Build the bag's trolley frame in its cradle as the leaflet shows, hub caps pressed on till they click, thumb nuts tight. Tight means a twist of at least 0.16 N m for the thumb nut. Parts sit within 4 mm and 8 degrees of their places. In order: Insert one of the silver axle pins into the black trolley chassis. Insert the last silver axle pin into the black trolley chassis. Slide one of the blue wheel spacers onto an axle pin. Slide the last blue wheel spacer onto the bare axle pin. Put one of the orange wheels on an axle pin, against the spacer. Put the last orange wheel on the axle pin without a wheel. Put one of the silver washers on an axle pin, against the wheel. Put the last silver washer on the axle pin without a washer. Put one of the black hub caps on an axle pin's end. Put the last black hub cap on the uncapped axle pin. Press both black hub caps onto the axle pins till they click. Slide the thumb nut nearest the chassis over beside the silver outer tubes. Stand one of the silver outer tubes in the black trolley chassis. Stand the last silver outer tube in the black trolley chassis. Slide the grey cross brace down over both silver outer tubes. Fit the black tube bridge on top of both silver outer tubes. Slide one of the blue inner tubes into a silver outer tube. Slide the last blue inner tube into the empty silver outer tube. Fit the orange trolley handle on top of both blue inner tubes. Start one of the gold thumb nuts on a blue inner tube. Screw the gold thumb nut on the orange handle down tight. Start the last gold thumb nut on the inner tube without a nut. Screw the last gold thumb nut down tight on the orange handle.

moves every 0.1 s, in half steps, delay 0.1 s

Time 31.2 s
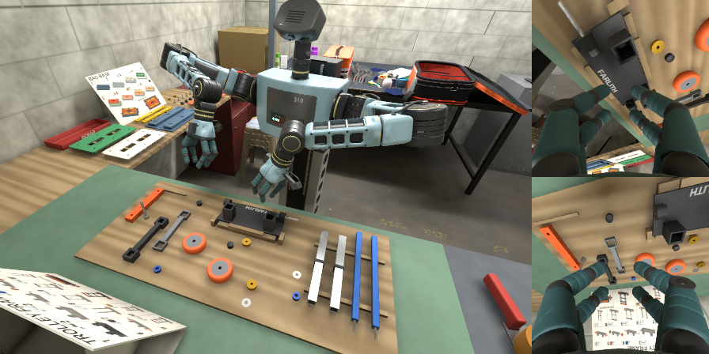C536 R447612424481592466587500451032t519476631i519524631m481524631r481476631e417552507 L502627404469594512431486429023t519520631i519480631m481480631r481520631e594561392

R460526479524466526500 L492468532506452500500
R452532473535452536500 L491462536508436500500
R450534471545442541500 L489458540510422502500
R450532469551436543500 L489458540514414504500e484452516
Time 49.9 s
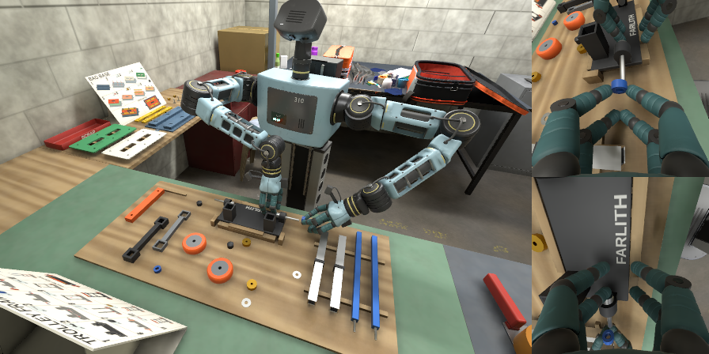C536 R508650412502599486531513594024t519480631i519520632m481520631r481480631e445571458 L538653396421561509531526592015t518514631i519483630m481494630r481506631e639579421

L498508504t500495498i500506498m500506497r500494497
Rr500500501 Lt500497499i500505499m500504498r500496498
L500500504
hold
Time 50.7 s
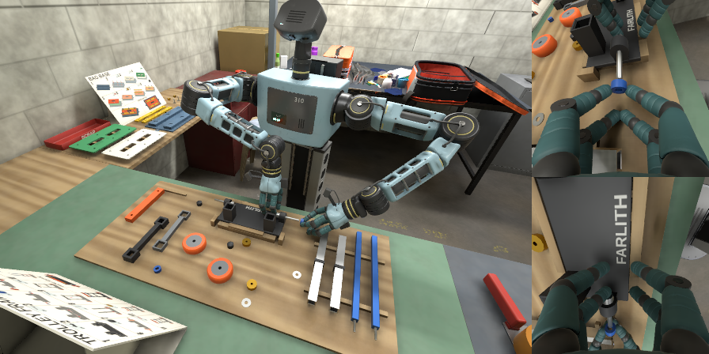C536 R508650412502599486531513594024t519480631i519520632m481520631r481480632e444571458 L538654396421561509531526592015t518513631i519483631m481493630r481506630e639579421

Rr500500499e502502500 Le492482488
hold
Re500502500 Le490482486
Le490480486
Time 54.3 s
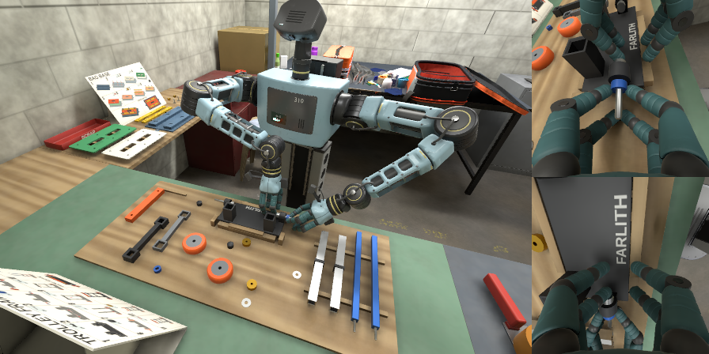C536 R508650412502599486531513594024t519480631i519520632m481520631r481480631e444572458 L526654400420560508529526592015t518514631i519483631m481493630r481506630e626570406

hold
Lt500498499i500503499m500503499r500498499
Lt500499500i500501500m500501500r500499500
Lt500502500i500498500m500498500r500502500
Lt500504500i500496500m500496500r500504500
Lt500509500i500490500m500487500r500514500
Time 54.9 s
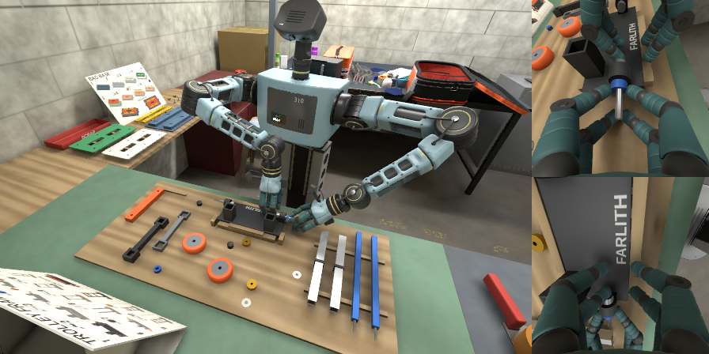C536 R508650412502599486531513594024t519480631i519520632m481520631r481480631e444572458 L526654400420560508529526592017t518514631i519482631m481493631r481507631e626570406

Lt500509500m500485500r500515500
Lt500506500i500496500r500512500
Li500502500m500493500
Li500503500r500505501
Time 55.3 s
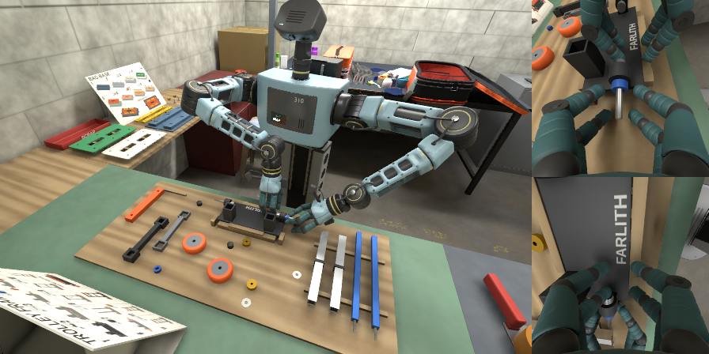C536 R508650412502599486531513594024t519480631i519520632m481520631r481480631e444572458 L526654400420560508529526592035t518524631i519473631m481479631r481520630e626570406

Lr500505501
Lr500506501
Lr500507501
hold
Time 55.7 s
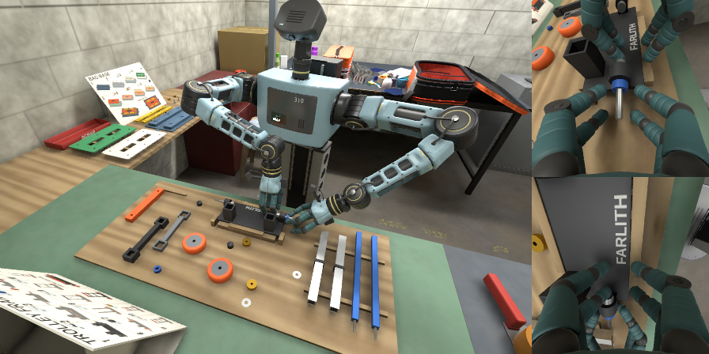C536 R508650412502599486531513594024t519480631i519520632m481520631r481480631e444572458 L526654400420560508529526592032t518524631i519476631m481476631r481521630e626570406

L500500504r500507501
hold
Lr500507502
R498496502t500496500i500505500m500505500r500495501 L500498504t500505500i500495500m500495500r500513501
R498478504500502500500t500490500i500510500m500510500r500488501 L512486502t500517500i500483500m500483500r500528500
R494456504500506498500r500487500 L524470500498504500500t500527500i500472500m500472500r500544497
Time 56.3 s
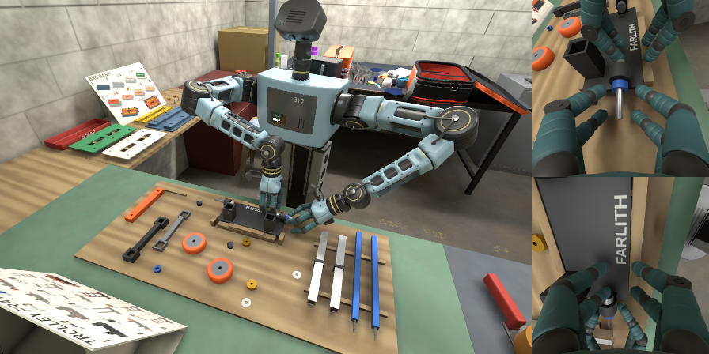C536 R508650412502599486531513594029t519477631i519522632m481522631r481478631e444572458 L526654400420560508529526592038t518527631i519474631m481474631r481525630e626570406

R488430500496524496500r500492500 L534460496488522498500t500525500i500473500m500473500r500547493
R478414496494548492500r500498500 L536454493476544498500r500530494
R462414485492568488500r500501500 L536458489466562498500r500502500
R446426473490582484500e468464532 L534462488462570501500r500488504
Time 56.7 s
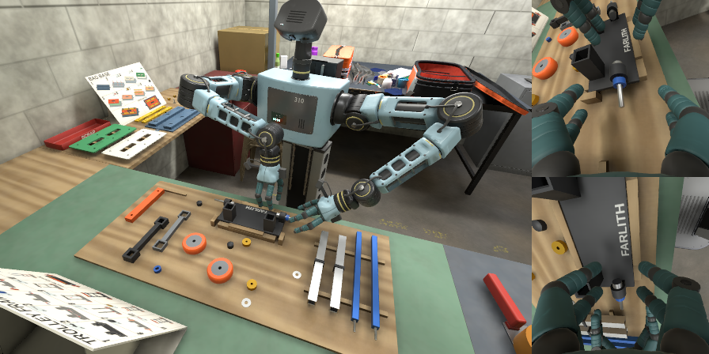C536 R506638411503599483547514587044t519470631i519530632m481530631r481468632e442567460 L532648399422561515542533584093t518555632i519446631m481446631r481571626e627562409

R435446463490588482500e466474532 L532468486466562500500r500487504
R431462459490590480500e468484530 L528472486474550502500
R431478457490590478500e468494528 L518482492484532502500r500496501
R431488457488590476500 L510490498
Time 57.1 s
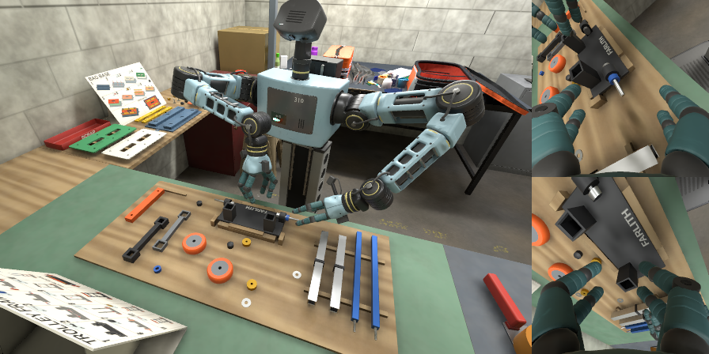C536 R495629405503597476585510552044t519470631i519530632m481530631r481469632e436562466 L537643397429565529566547558095t518556631i519444631m481444631r481558631e624555410

R433494459488590474500
R435498461488588472500
R437500461488588470500
R437500461488588468500e478512518
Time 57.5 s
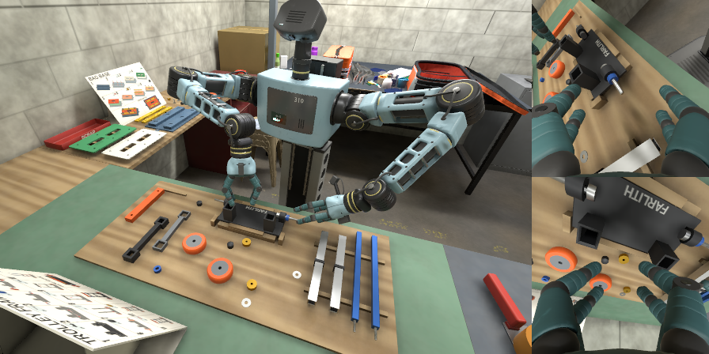C536 R483628396503594467600495494044t519470631i519530632m481530631r481469632e430564471 L538642396430565531569549554096t518556631i519444631m481444631r481557631e624554410

R439500463488588466500e480510518
R439498465487588464500
R441498465487586462500
R441498465487586460500
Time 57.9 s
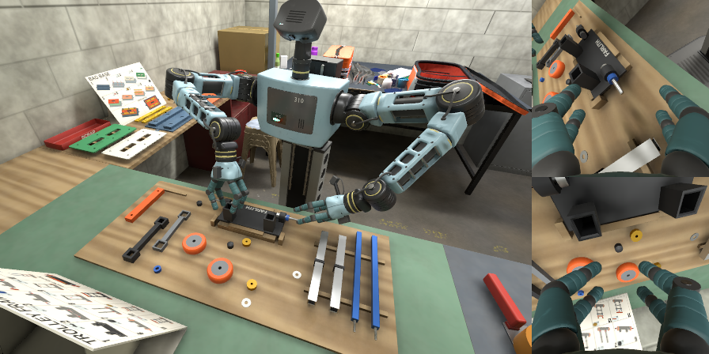C536 R474628390503592460585477452044t519470631i519530632m481530631r481469632e428566473 L538642396430565531569548554096t518556631i519444631m481444631r481557631e624554410

R441500463487584458500
R441500465487584458500e488518510
R441500465487582456500e488514512
R441500465487582454500
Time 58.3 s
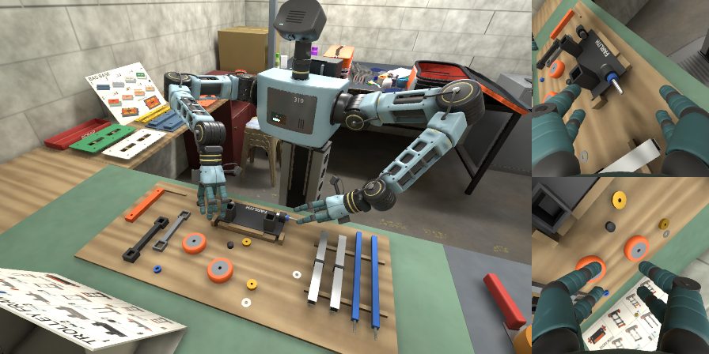C536 R464628383502588452544456421044t519470631i519530632m481530631r481469632e425569475 L538642396430565531569548554096t518556631i519444631m481444631r481557631e624554410

R441500463487582450500
R441498463487580450500
R439498463487578448500
R437498461487578448500
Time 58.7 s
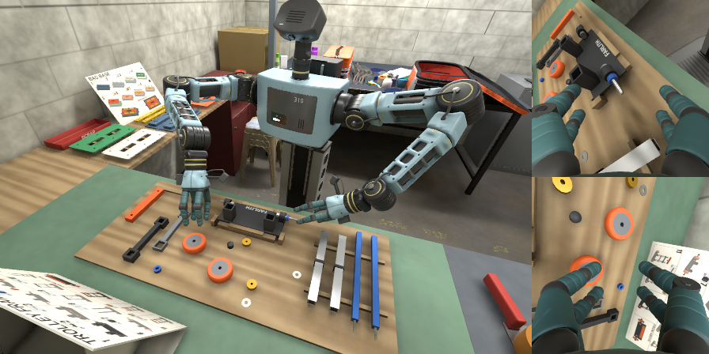C536 R454628376503584445489446417044t519470631i519530632m481530631r481469632e423573477 L538642396430565531569548554096t518556631i519444631m481444631r481557631e624554410

R435500461487576446500e498524500
R435502459487576444500e502526494
R433506457485574442500e504526492
R431512457487572442500
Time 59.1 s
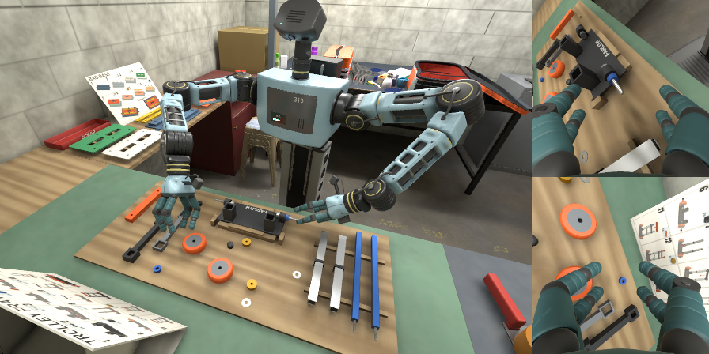C536 R443629369503579439438453437044t519470631i519530632m481530631r481469632e423577477 L538642396430565531569548554096t518556631i519444631m481444631r481557631e624554410

R431526455487570440500
R433540455487568440500
R445564463487564442500
R460578475487558448500
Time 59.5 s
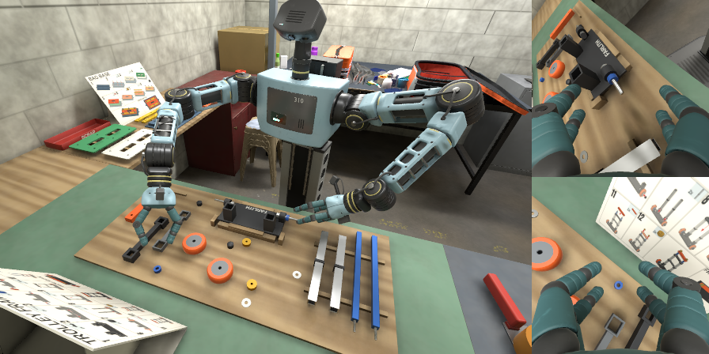C536 R431633360503574433406479472044t519470631i519530632m481530631r481469632e424583474 L538642396430565531569548554096t518556631i519444631m481444631r481557631e624554410

R478580486491542462500
R492570494494526478500
R500546500496512490500
L500498502
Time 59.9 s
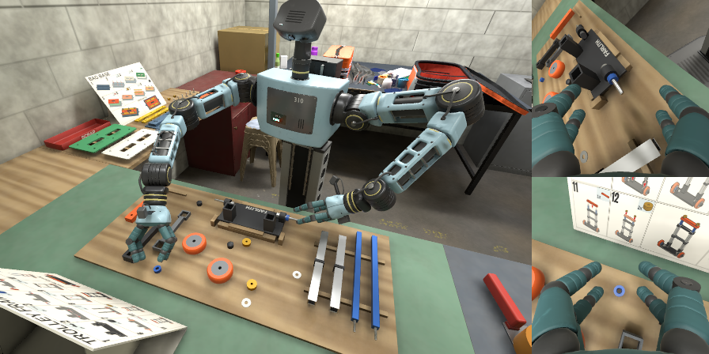C536 R427646357502570429400499496044t519470631i519530632m481530631r481469632e428592472 L538642396430565531569548554096t518556631i519444631m481444631r481557631e624554410

R502506502
hold
hold
hold
R500510500t500505500i500494500m500495500r500506500
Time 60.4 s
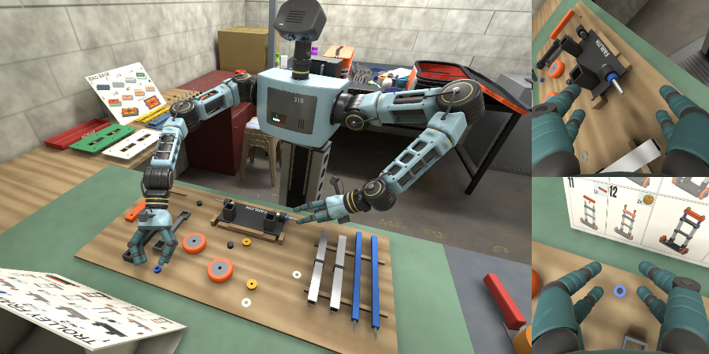C536 R427648357502569428400500497044t519470631i519530632m481530631r481469632e428594472 L538642396430565531569548554096t518556631i519444631m481444631r481557631e624554410

R502522498500498500500
R502534496t500505500i500494500m500495500r500506500
R502536494t500505500i500494500m500494500r500506500e522514482
R500530496t500505500i500494500m500494500r500506500e520510484
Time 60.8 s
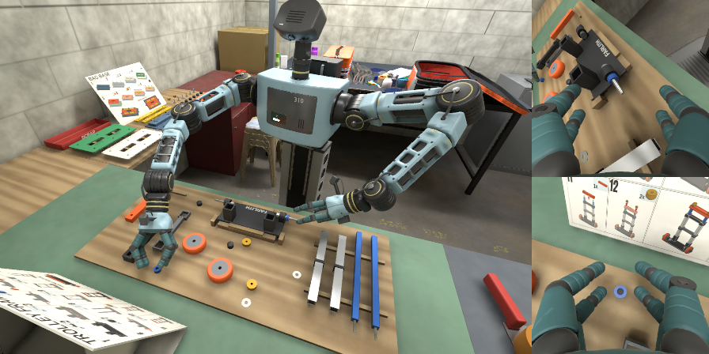C536 R428651356502570428400500497034t519474631i519525632m481526631r481474632e430596471 L538642396430565531569548554096t518556631i519444631m481444631r481557631e624554410

R500520498t500505500i500494500m500494500r500506500e516510488
Rt500505500i500493500m500494500r500506500
Rt500505500i500494500m500494500r500506500
Rt500505500i500494500m500494500r500506500
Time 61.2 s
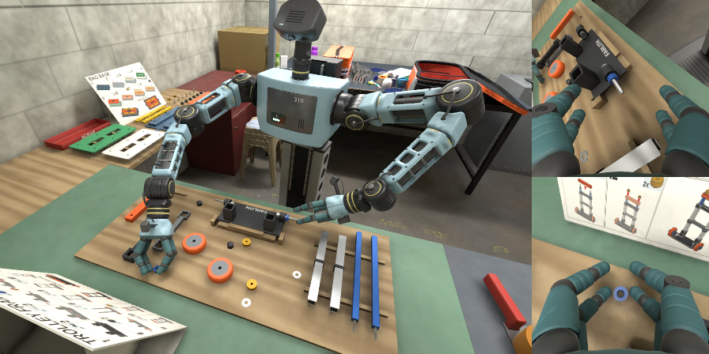C536 R428655355503569428400500496021t519481631i519518632m481519631r481481632e432597469 L538642396430565531569548554096t518556631i519444631m481444631r481557631e624554410

Rt500505500i500494499m500494500r500507499
Rt500505500i500494500m500499500r500503499
R496502504t500505500i500494500
Rt500505500i500495500
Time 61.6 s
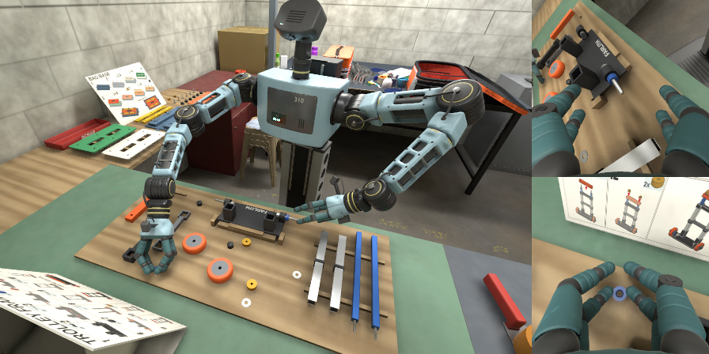C536 R428655355503569428400500496007t519487631i519511631m481515632r481483632e432597469 L538642396430565531569549554096t518556631i519444631m481444631r481557631e624554410

Rt500505500i500495499
Rt500505500
Rt500502499i500497498m500495498r500505498
Rt500504497i500492496m500490496r500510496
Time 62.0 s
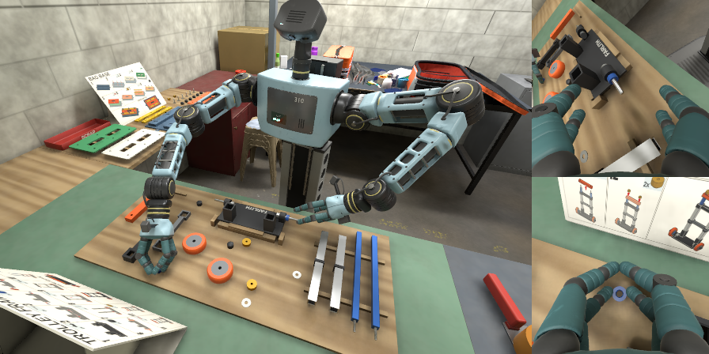C536 R428655355503569428400500496000t519492632i519506631m481515632r481482632e432597469 L538642396430565531569548554096t518556631i519444631m481444631r481557631e624554410

Rt500502498i500495498m500493498r500507498
Rm500494498
hold
hold
L504480490
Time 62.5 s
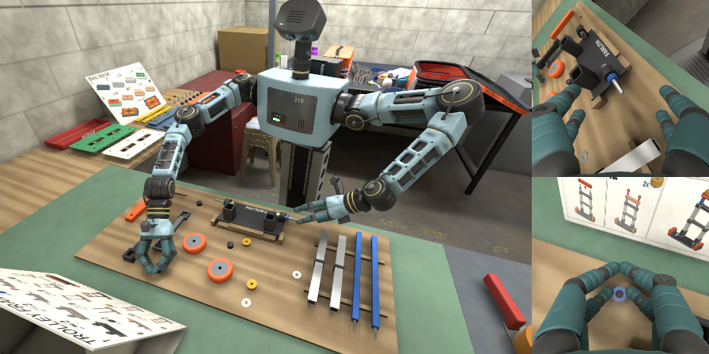C536 R428655355503569428400500496000t519492630i519505631m481514631r481483631e432597469 L538642396430565531569548554096t518556631i519444631m481444631r481557631e624554410

L510456474
L515424452
L521398436
L527378424
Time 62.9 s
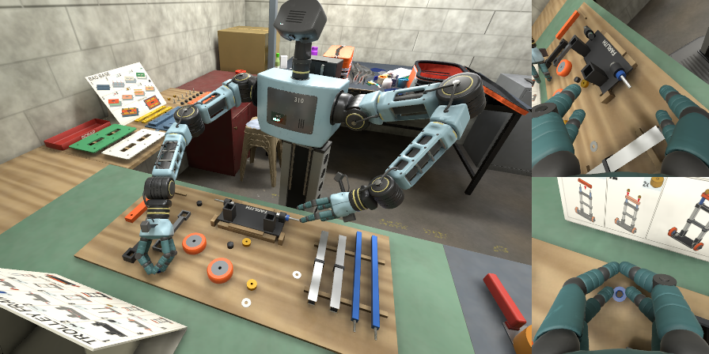C536 R428655355503569428400500496000t519492630i519505631m481514631r481483631e432597469 L540634391430565530569548554096t518556631i519444631m481444631r481557631e624551412

Rt500501499 L529368416
L531362414
L529362412
L529364414
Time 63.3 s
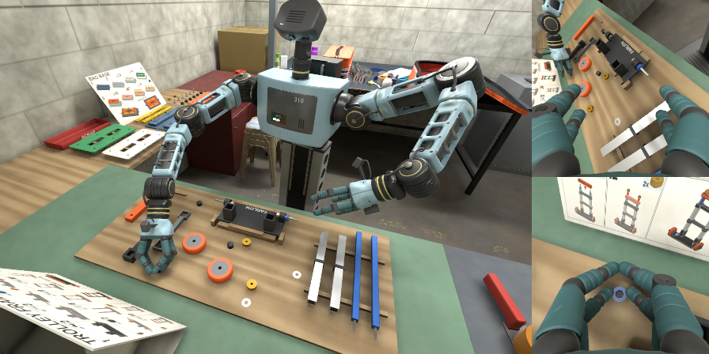C536 R428655355503569428400500496000t519492630i519505631m481514631r481483631e432597469 L545612376430565530569548554096t518556631i519444631m481444631r481557631e623543417

L527372420
L521392434
L515416450
L508448470
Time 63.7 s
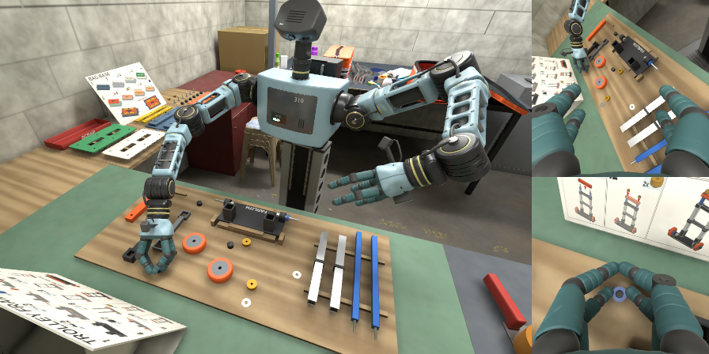C536 R428655355503569428400500496000t519492630i519505631m481514631r481483631e432597469 L550592363430565531569548554096t518556631i519444631m481444631r481557631e618539416

hold
Rt500503499
L500496502
hold
hold
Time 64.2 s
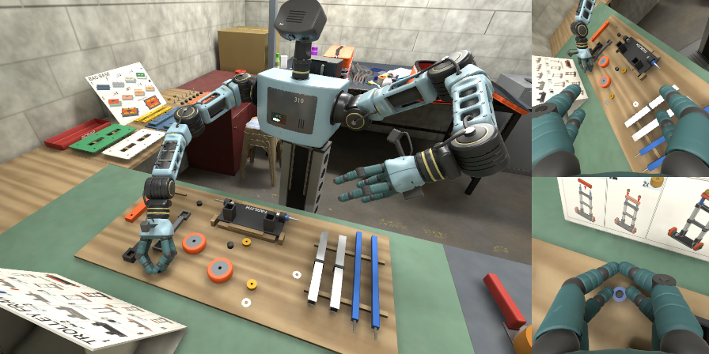C536 R428655355503569428400500496000t519492630i519505631m481514631r481483631e432597469 L551587360430565531569548554096t518556631i519444631m481444631r481557631e616539414

Rt500502499 L502500502e504508496
L520506496498502500500e514520494
L552516487494504502500e534544492
L592536477492506502500e552572489
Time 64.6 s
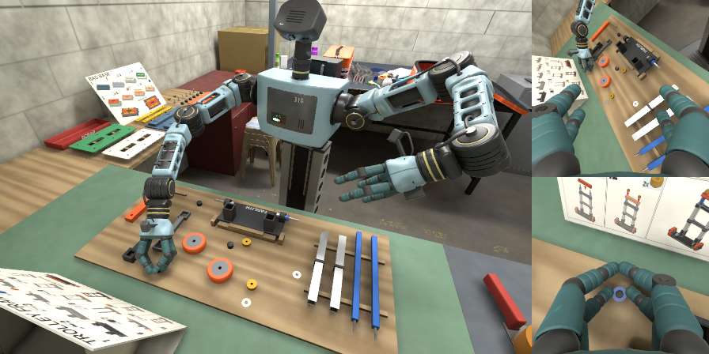C536 R428655355503569428400500496000t519492630i519505631m481514631r481483631e432597469 L551587360430565531569549554096t518556631i519444631m481444631r481557631e617540414

L628560472492506502500e564600491
L652586474496502500500e566620493
L658606484500498498500e562630503
L644614498506496496500e548624507
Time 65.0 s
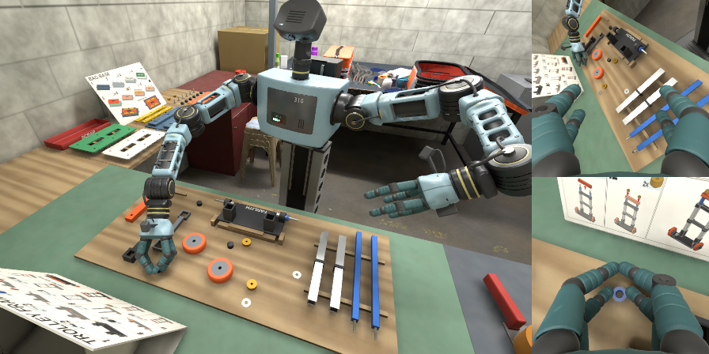C536 R428655355503569428400500496000t519492630i519505631m481514631r481483631e432597469 L570596355430565530569552550096t518556631i519444631m481444631r481556631e627555413

L614604508508496496500e530602506
L574576513e516568506
Ri500497498 L538542511504498496500e506532502
Le502508502
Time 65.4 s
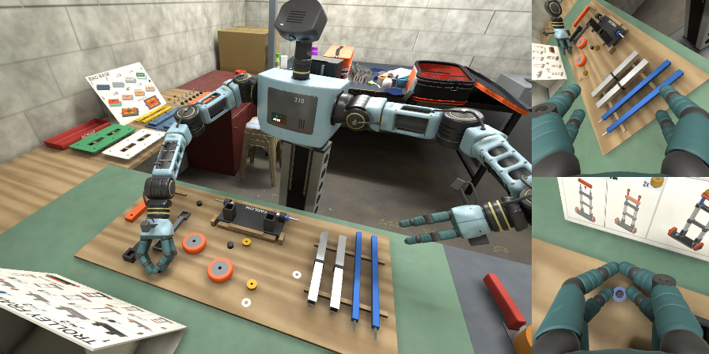C536 R428655355502569428400500496000t519492630i519505631m481514631r481484631e432597469 L591613354429564530568550553096t518556631i519444631m481444631r481556631e634574414

hold
Ri500497499
hold
hold
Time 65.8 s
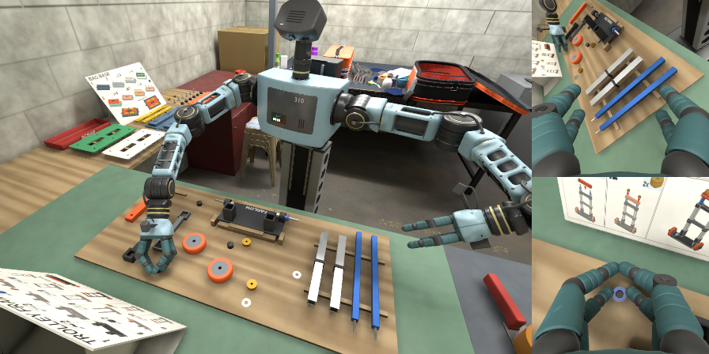C536 R428655355503569428400500496000t519492630i519505630m481514631r481483631e432597469 L593615354430565531569549554096t518556631i519444631m481444631r481556631e634575414

hold
L498498506
L498498508
hold
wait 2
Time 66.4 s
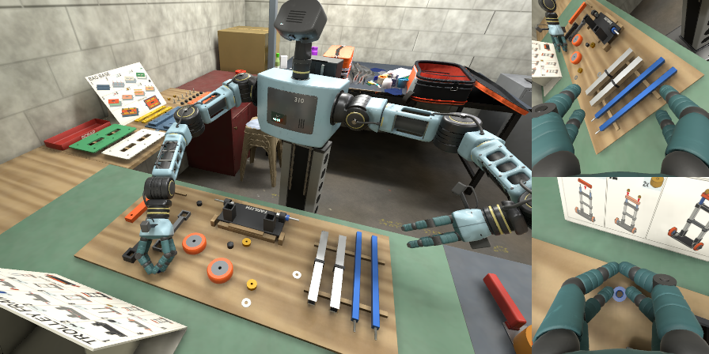C536 R428655355503569428400500496000t519492630i519505630m481514631r481483631e432597469 L593615355430565530569549554096t518556631i519444631m481444631r481556631e635576415

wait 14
Rt500503500i500496499
hold
hold
R500480510500498502500t500502499
R502460522502494506500
R507446548502476520500
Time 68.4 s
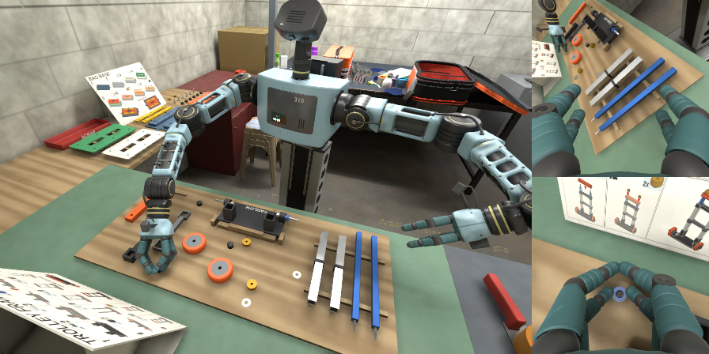C536 R428655356503570428400500496000t519492631i519505631m481514631r481483631e432597469 L593615355430565531569549554096t518556631i519444631m481444631r481556631e635576415

R511448574505458536500i500497498
R515458592505440550500e439458569
R515468598507430556500e447456569
R515478596507424558500
